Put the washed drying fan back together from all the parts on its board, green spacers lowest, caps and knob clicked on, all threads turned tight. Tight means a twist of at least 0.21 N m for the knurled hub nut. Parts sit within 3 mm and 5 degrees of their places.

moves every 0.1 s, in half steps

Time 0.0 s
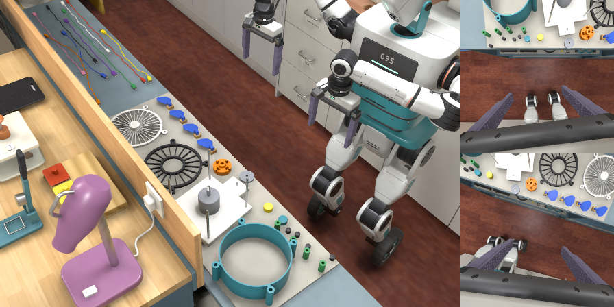C547 R528746588500600500431500572128e554678658 L578758514500600500431500572128e644706481

hold
hold
R498500504
R495498509498502499500
R495498513498506499500
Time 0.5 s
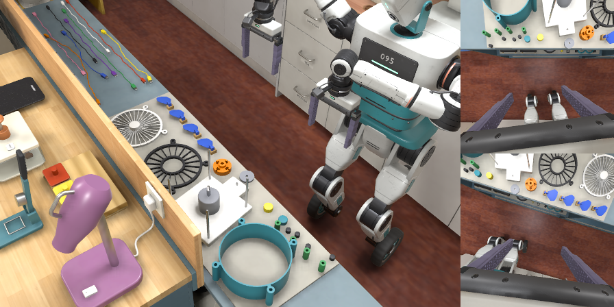C547 R528746589501600500431501572128e554678659 L578758514500600500431500572128e644706481

R492498518497508501500e508504518
R491498525497508501500e511504522
R489498528496508498500e511510526
R489500533495510497500e510514531
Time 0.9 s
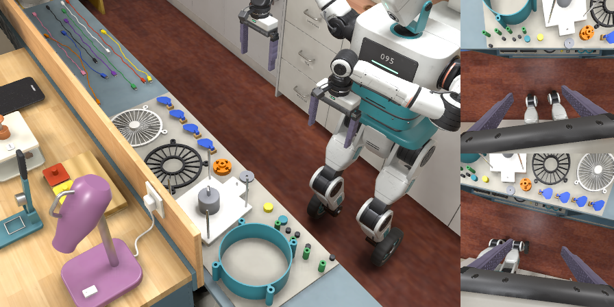C547 R525746595501600496437504577128e556680664 L578759514500600500431500572128e644706481

R490500535495512497500e510518535
R491502536495512497500e509522537
R493508537493512496500e511526538
R493512537492512493500e512530541
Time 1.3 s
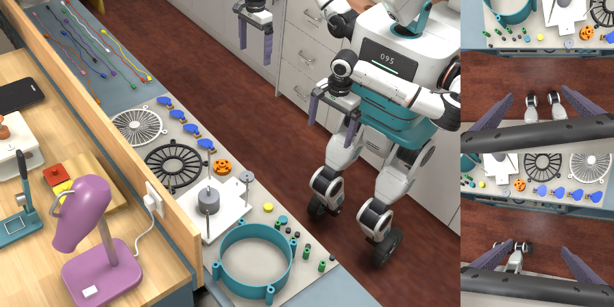C547 R524746602503600491443509582128e558685673 L578758514500600500431500572128e644706481

R496514537492510493500e508534539
R501516532490510492500e508540539
R503522527490510490500
R506526522491506488500
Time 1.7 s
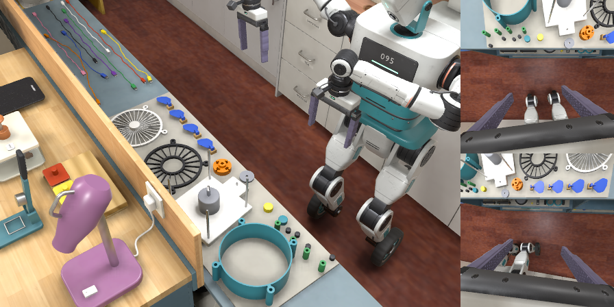C547 R524751609510598482452521585128e560695682 L578759514500600500431500572128e644706481

R509530516491504488500e499550527
R514532508491502488500e496554523
R517532498491500488500e490560518
R519532490491496488500e485560510
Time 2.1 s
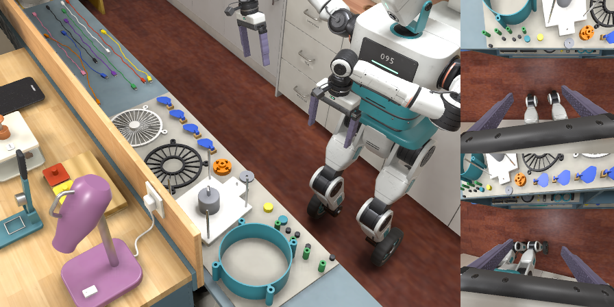C547 R527758610519595474455532583128e559707687 L578758514500600500431500572128e644706481

R523532483491492488500e482560504
R525532475491490488500e479560497
R524528470492488489500e471554486
R522524464494486490500e468546480
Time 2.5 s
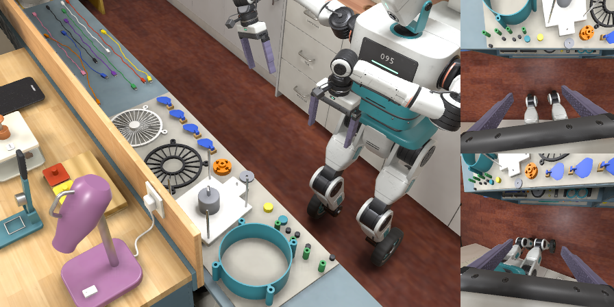C547 R532765604529591469451542577128e554720686 L578758514500600500431500572128e644706481

R518520459495488493500e467538477
R511518458497490496500e468532471
R505514457499492497500e466526466
R503510456500492500500e467516464 Le502498501
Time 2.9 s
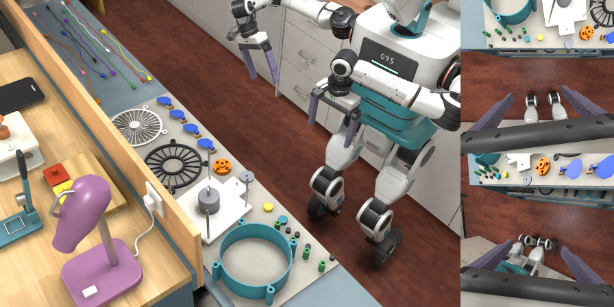C547 R535768595535589470447545572128e547727680 L578758514500600500431500572128e644706481

R501506457501490503500e467508461
R499502456503490504500e468498459 Le503498499
R499504461506492506500e472490460 Le502498501
R496498466507492508500e476486461
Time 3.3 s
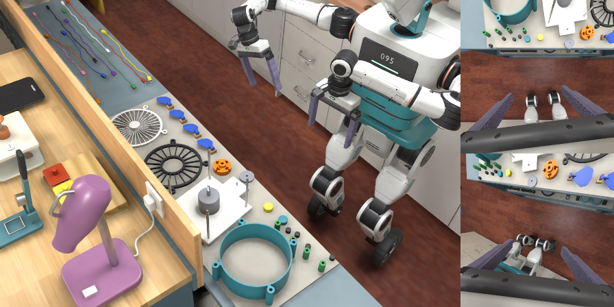C547 R534769586533591476440540569128e540727671 L578759514500600500431500572128e644705481

R496496470508492511500e477480462 Le497504501
R492496473508494511500e483472465
R489492478508496514500e484472466
R486490483510496515500e489466471
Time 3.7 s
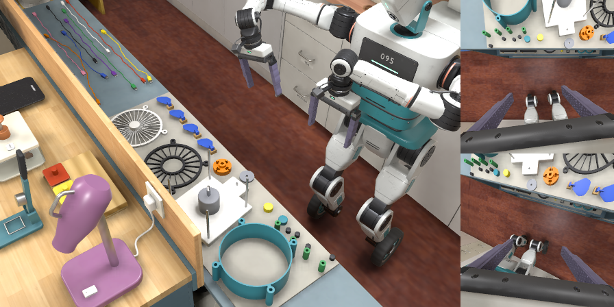C547 R532768580525595484434529569128e535722663 L578758514500600500431500572128e644705481

R486490488510496515500e492462473
R482488490508498514500e495466477
R481488494508500514500e496468477
R481486497510500515500e500462479
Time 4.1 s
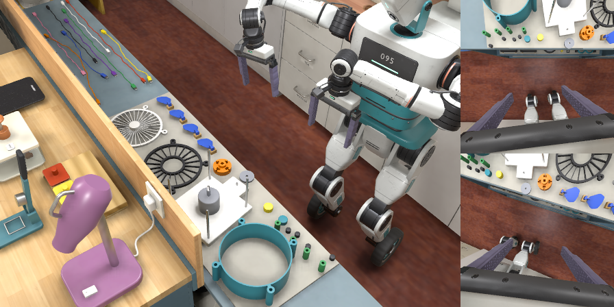C547 R528765579515599492430517570128e534714657 L578759514500600500431500572128e644705481

R482484499508500514500e502464483
R481486501507502513500e504470489
R483488502507502513500e503474490
R485488503506502510500e503476490
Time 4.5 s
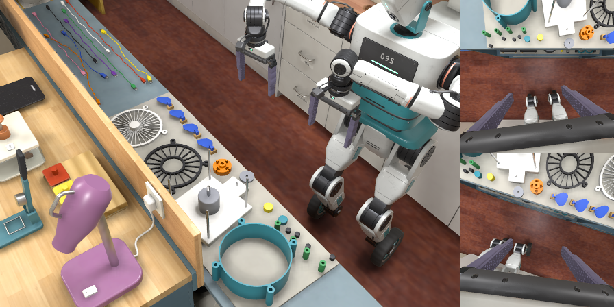C547 R525762579505600497430506571128e534707654 L578758514500600500431500572128e644705481

R486488504505502507500e504480493
R489490503503502506500e505484496
R492494502503500506500e504488497
R495496502e502492496
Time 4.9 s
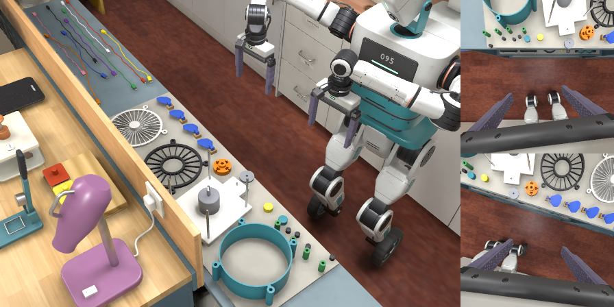C547 R522760579501600500430501572128e535703653 L578759514500600500431500572128e644706481

hold
R500500500500502500500
hold
hold
hold
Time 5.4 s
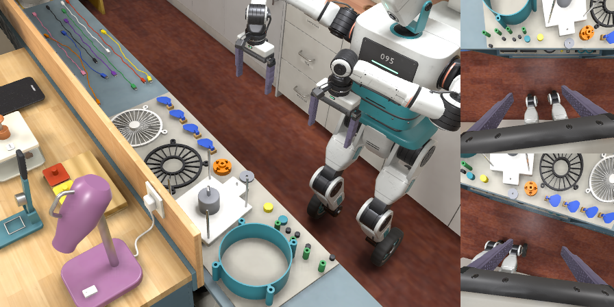C547 R522760580500600500431500572128e535703653 L578758514500600500431500572128e644706481

B506500498
B517500495
B529500492
B540500489
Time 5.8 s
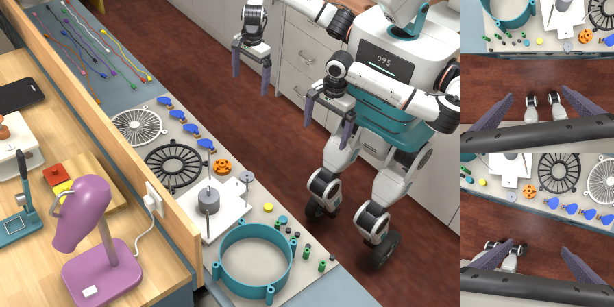C547 R517760577500600500432500573128e531703650 L573758511500600500432500573128e638706476

B549499486
B555499484
B560499482
B563499482
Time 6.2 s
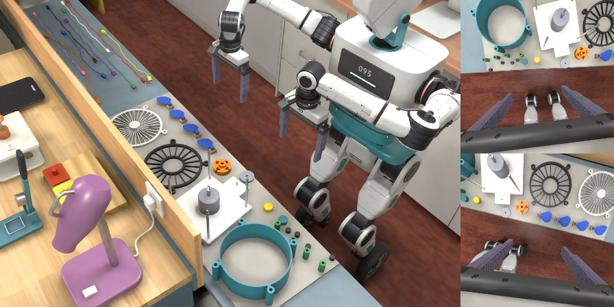C547 R502760569500600500435500576128e517703640 L554758500500600500435500576128e614706461

B564499482
B562499482
B557499483
B551499485
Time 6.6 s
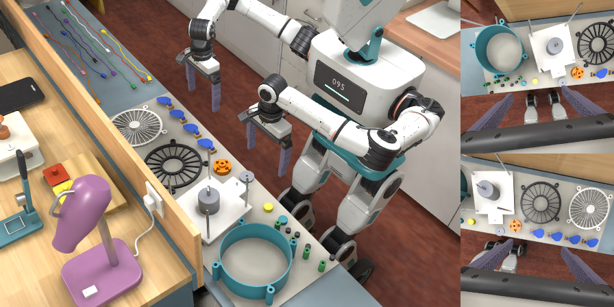C547 R479760558500600500439500580128e499703628 L528759487500600500439500579128e587706445

B543499487
B534500490
B523500493
B511500497
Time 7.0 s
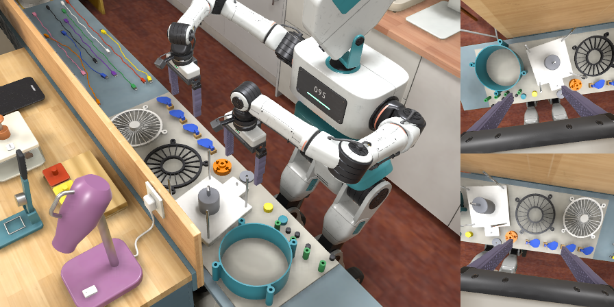C547 R465760552501600500442500582128e488703623 L511759479500600500442500581128e570706436

hold
hold
hold
R498500499
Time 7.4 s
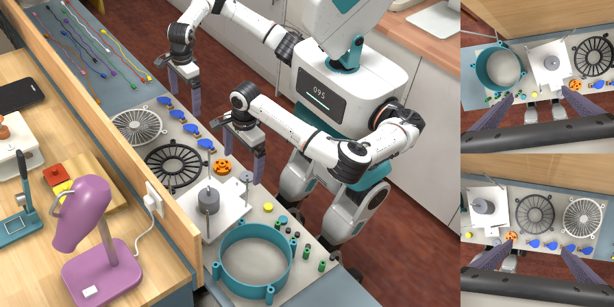C547 R464760552500600500443500582128e488703623 L510758479500600500442500582128e570706436

hold
hold
hold
E493509
E478527
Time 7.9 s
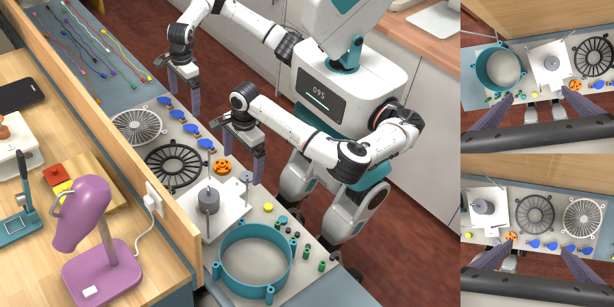C547 R464760552500600500443500582128e488703622 L510758479500600500442500582128e570706436

E464543
E464542
hold
hold
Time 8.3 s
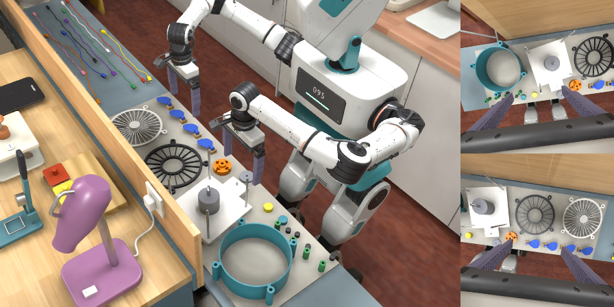C547 R464760552500600500443500582128e488703622 L510758479500600500442500582128e570706436

hold
hold
hold
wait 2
R492510498500500500460 L512496492500500502460
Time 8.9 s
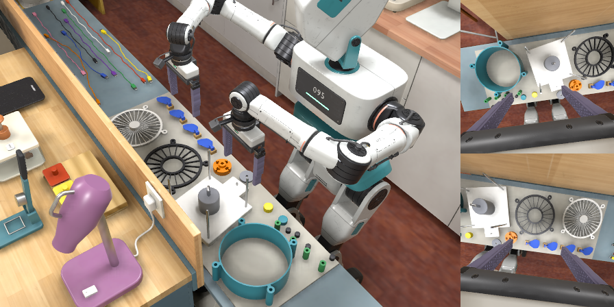C547 R464760552500600500443500582128e488703622 L510758479500600500442500582128e570706436

R483522495500502500460 L527494479498500502460
R473532491500502500460 L546498462497500504460
R467540490 L565508450497500506500
R458552486500502502500 L574518443495500505460
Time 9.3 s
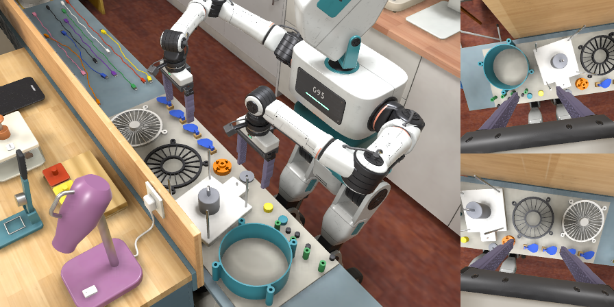C547 R459767550501600500443500582113e486704620 L520759471496600498442500582089e580706427

R450564484500504502460 L574526443495500505460
R446572485500504500460 L574532443495500505463
R448574486500504502460e482516468 L572538443495500505500
R454570485500502502460e484512466 L572544445495500505500
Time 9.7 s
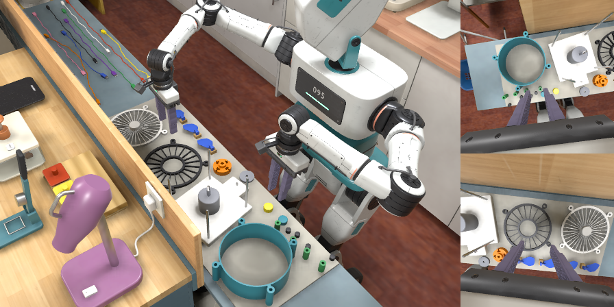C547 R449780547501600500445500584069e482708613 L534764460492599494442500582034e600712416

R462564488500502502460 L569550448495500505500
R475550493500502502474 L563556449495500505500
R489534496 L558564454495498505500e596536486
R496516499 L553574459495500505500e589534495
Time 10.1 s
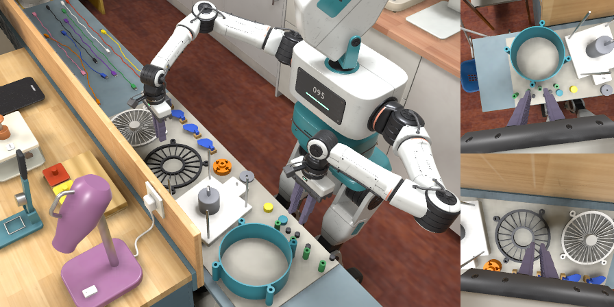C547 R441793545500600500447500584014e479712608 L550778447486599490442500581034e622720412

L546578464495500505500e579534501
L534582474495500505500
L522580482495500505500
L510562490497500506500
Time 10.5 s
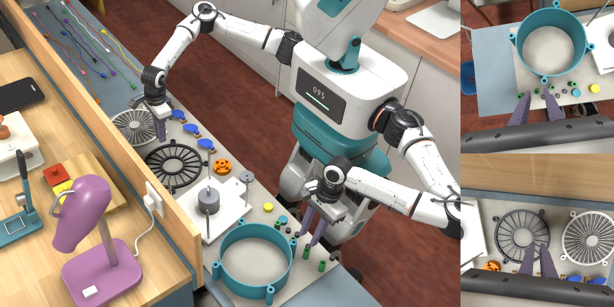C547 R441794545500600500447500584014e479712608 L558796441482597487442500582034e636728412

L503540496
L500520500
hold
hold
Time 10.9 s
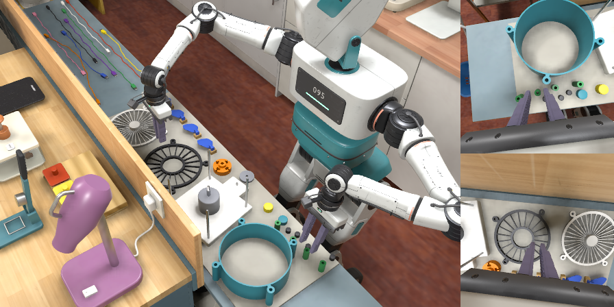C547 R441794545500600500447500584014e479712608 L559802441480597486442500582034e637730413

hold
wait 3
L500514500
L500528500
L500534500500500502500
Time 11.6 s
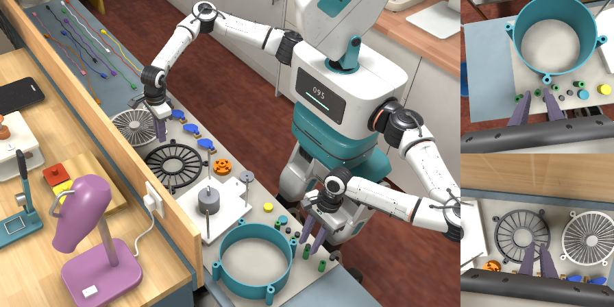C547 R441794545500600500447500585014e479712608 L558805441480597486442500582034e637731413

L502534500
L502530500
L500526500
hold
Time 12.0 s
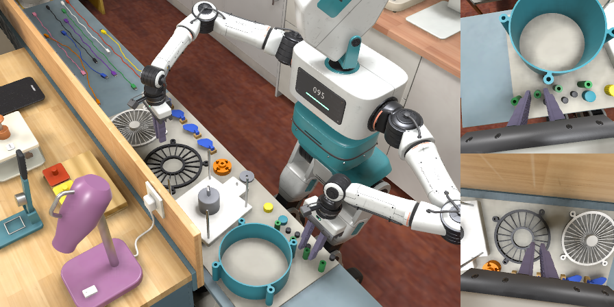C547 R441794545500600500447500585014e479712608 L559811441479597486442500582034e636733413

L500504500
hold
L500500500498500500478
hold
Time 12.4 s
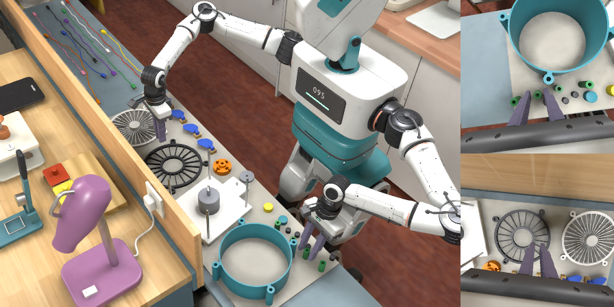C547 R441794545500600500447500585014e479712608 L559812441479597485442500582034e636734413

hold
hold
hold
hold
L500490500502500500492
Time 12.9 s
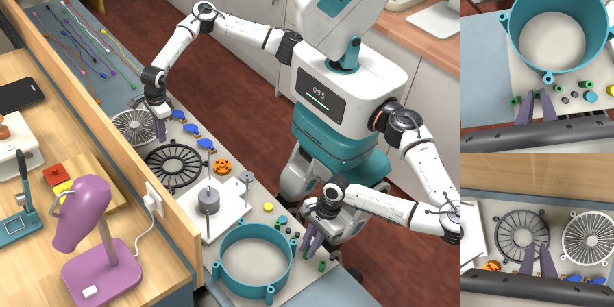C547 R441794545500600500447500585014e479712608 L559812441480597485442500582018e636734413

L500472500
L500446500
L500418500
Re500498500 L494412501498498498500e492464498
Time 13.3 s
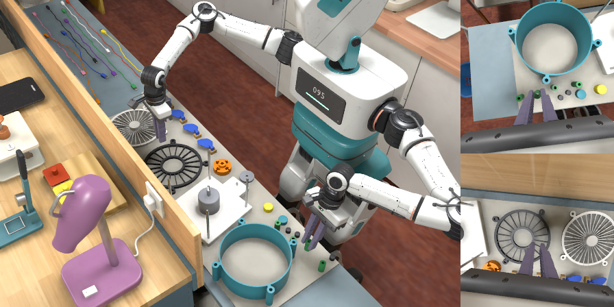C547 R441794545500600500447500585014e479712608 L558798441479597486442500581018e638730413

L483422503
L458434508500496500500
L428444512500494500500
L409452517500494500500
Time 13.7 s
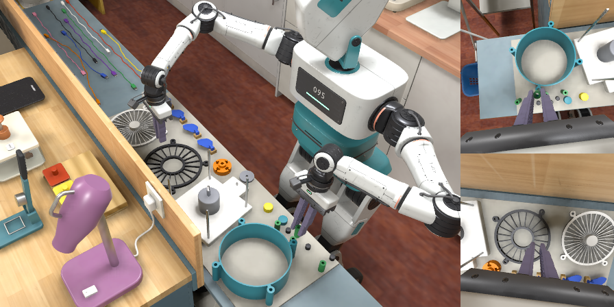C547 R441794545500600500447500585014e479712608 L547784443481597485439501579018e625723411

L400458519500494500500
L398460519500492502500
L398464519500492502500e402472524
L398466519500494502500
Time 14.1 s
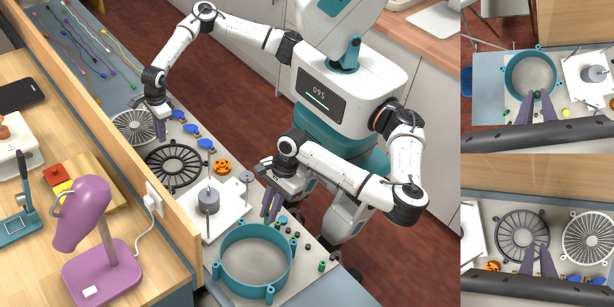C547 R441794545500600500447500585014e479712608 L524775447482597484435501576018e601718415

L398470519500494502500
L397472518500494502500
L397472518500494502500
L398472519500494502500
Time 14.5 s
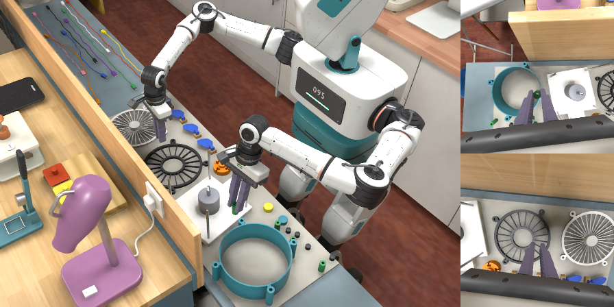C547 R441794545500600500447500585014e479712608 L504769451483597484432501573018e580713425

L399474517499494504500
L414480514
L439486508497498504500
L465492503
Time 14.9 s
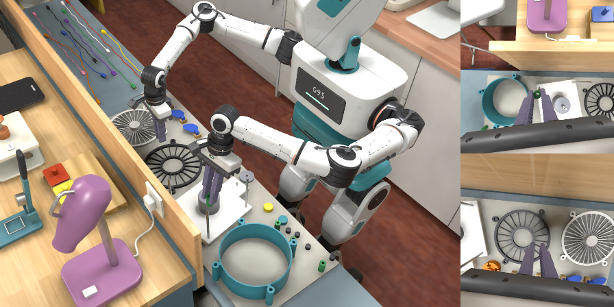C547 R441794545500600500447500585014e479712608 L485765455483597482429501570018e566711438

hold
hold
hold
hold
hold
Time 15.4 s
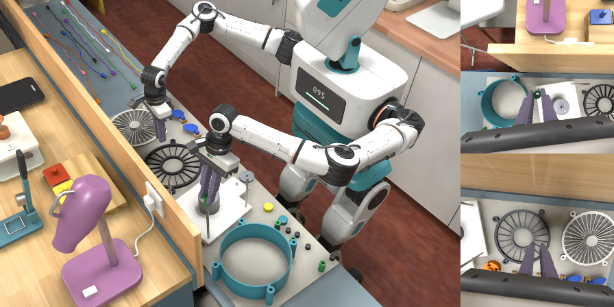C547 R441794545500600500447500585014e479712608 L485765455482597482429500571018e565711439

hold
hold
L498514500
L498528498
L498532498
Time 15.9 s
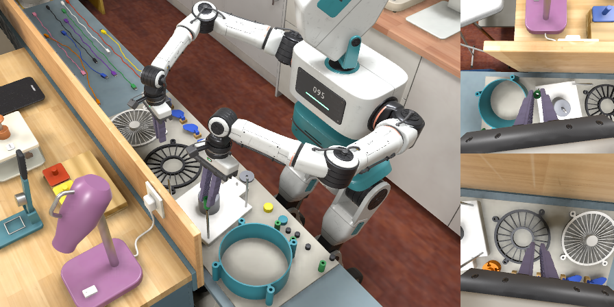C547 R441794545500600500447500585014e479712608 L484768455483597482429500571018e565713439

L500528500
L500524500
L500524500
L500538500
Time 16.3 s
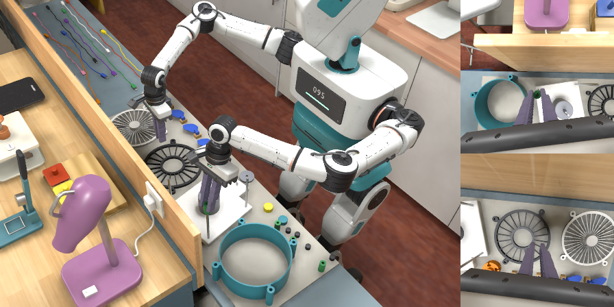C547 R441794545500600500447500585014e479712608 L484774455482597482429500571018e565715438

L500556500
L500572500
L500580500
L500580500
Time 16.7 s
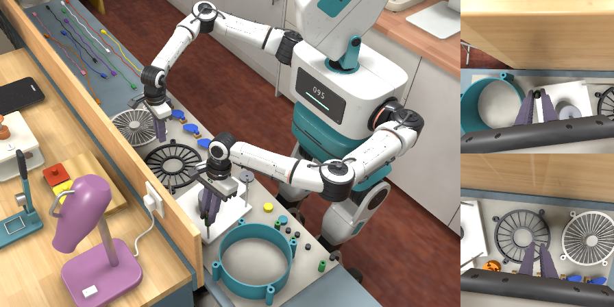C547 R441794545500600500447500585014e479712608 L484789455483597482429500571018e565723437

L500578500
L500568500
L500552500
L500536500
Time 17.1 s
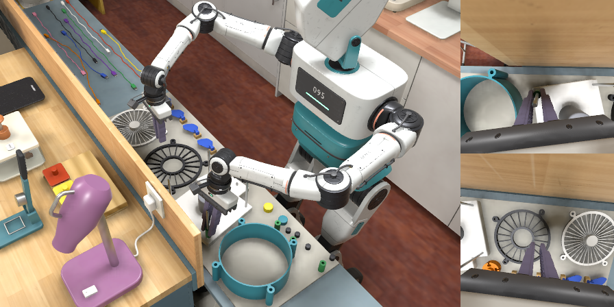C547 R441794545500600500447500585014e479712608 L484805455483597482429500571018e565730437

L500524500500500500513
L500512500
hold
hold
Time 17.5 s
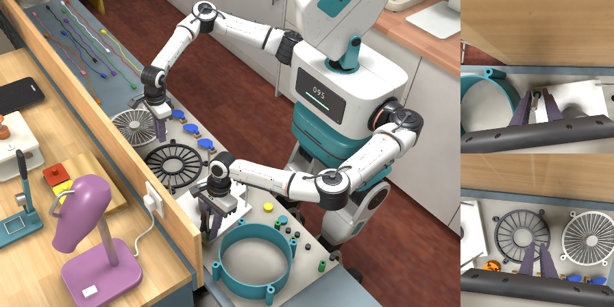C547 R441794545500600500447500585014e479712608 L484807455483597482429500570031e564732437

hold
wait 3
L500484500
L500466500500500500503
L500448500
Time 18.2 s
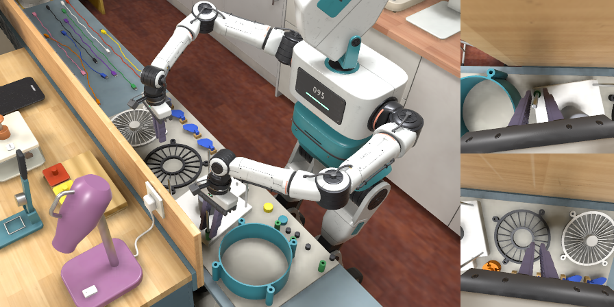C547 R441794545500600500447500585014e479712608 L484803455482597482429500571031e565730437

L500432500
L500412500
L500400500
L500408500
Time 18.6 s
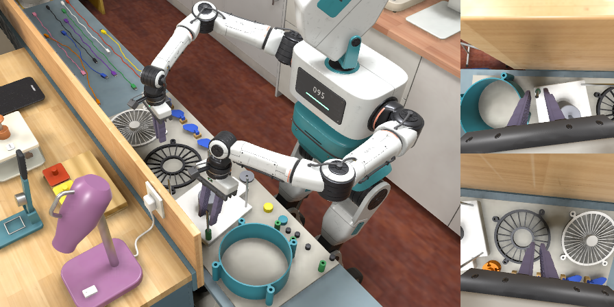C547 R441794545500600500447500585014e479712608 L484784454482597482429500571034e565721437

L504424501
L519454496500498500500
L539482487500496500500
R500500498 L567504479500496500500
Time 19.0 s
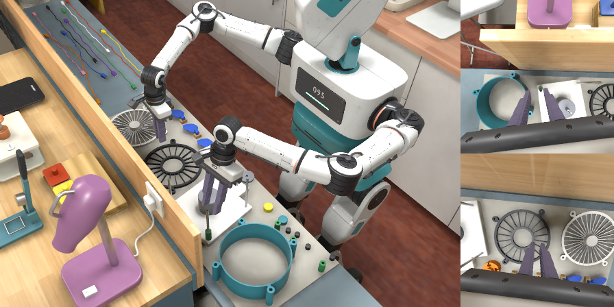C547 R441794545500600500447500585014e479712608 L489773453482597482428500570034e568715434

L589516473500496500500
L600524471500494498500
L601528471500494498500
L603532471500494498500
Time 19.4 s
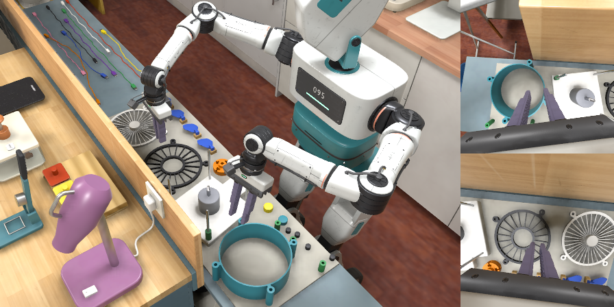C547 R441794545500600500447500585014e479712608 L510778447483597481426500567034e585717421

L604532469502494498500
L604532469502494498500
L601534471500494498500
L601536471501492496500
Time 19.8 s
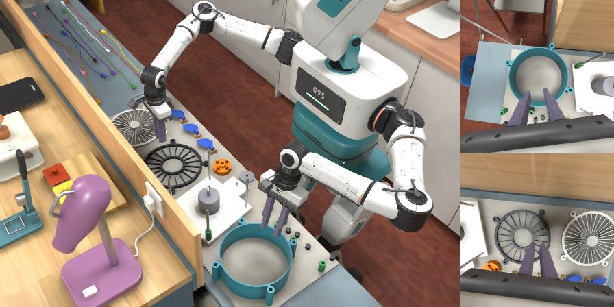C547 R441794545500600500447500585014e479712608 L532785441483597481423499564034e607722413

L601536471501492496500e600512487
L600538471500494498500
L597540472500494500500
L595542472500494498500
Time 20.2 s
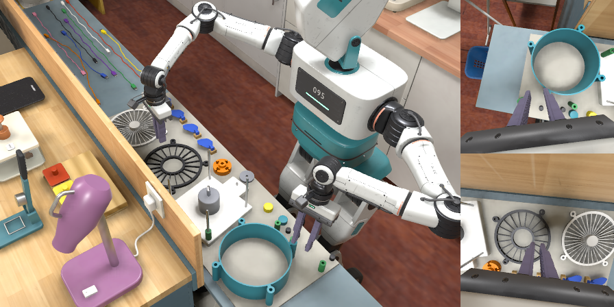C547 R441794545500600500447500585014e479712608 L555793434485597480420499559034e631726412

L586542476500496498500
L562538484500496498500
L535528488
L515516495
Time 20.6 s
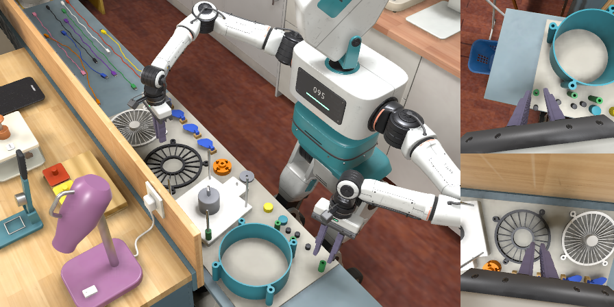C547 R441794545500600500447500585014e479712608 L569801430485597480418499557034e648729416

hold
hold
hold
hold
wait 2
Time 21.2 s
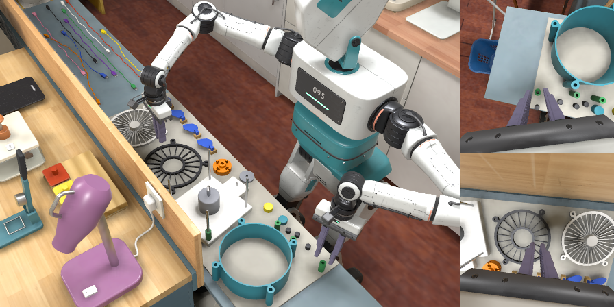C547 R441794545500600500447500585014e479712608 L569802430486597480418500557034e648729416

L500514498
L500528498
L498534500
L498534500
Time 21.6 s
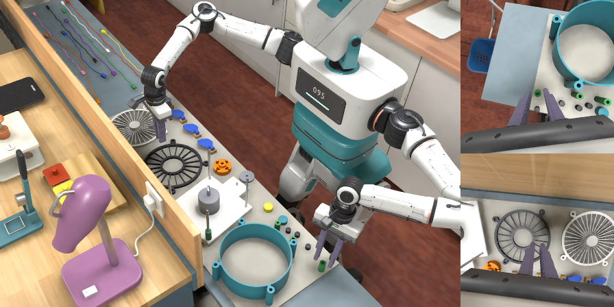C547 R441794545500600500447500584014e479712608 L569807430486597480418500557034e648730416

L500532500
L502526500
L500514500
hold
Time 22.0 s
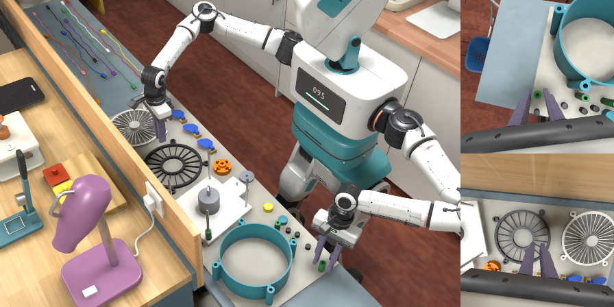C547 R441794545500600500447500584014e479712608 L569812430486597480418500557034e647732415

hold
L500500500498498500478
hold
L502500500500500500500
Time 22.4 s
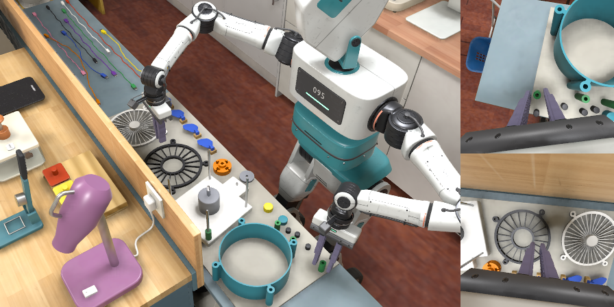C547 R441794545500600500447500585014e479712608 L569812430486597479417501556034e646732415

hold
hold
hold
L498496500
